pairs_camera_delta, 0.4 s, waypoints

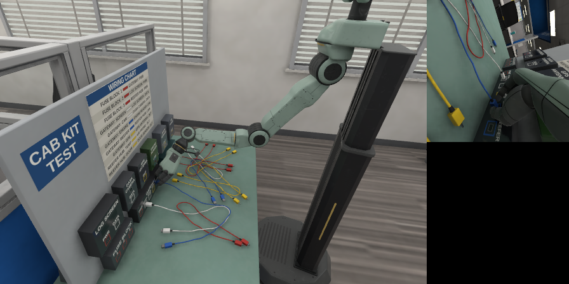R -256 187 1121, -59 69 42, -10 45 -89, 7, tips 20 39 148, 21 76 150, 8 54 76, -14 51 68. Base. Camera 816, 4 -85 -53

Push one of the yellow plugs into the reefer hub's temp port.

position x=+4 y=-6 z=-6 grip=+8 thumb thumb_x=+0 thumb_y=-7 thumb_z=+1 index index_x=-1 index_y=+4 index_z=+0 middle middle_x=+0 middle_y=-1 middle_z=+9 ring ring_x=+0 ring_y=-3 ring_z=+11 | base forward=+0 left=+0 turn_left=+0.0
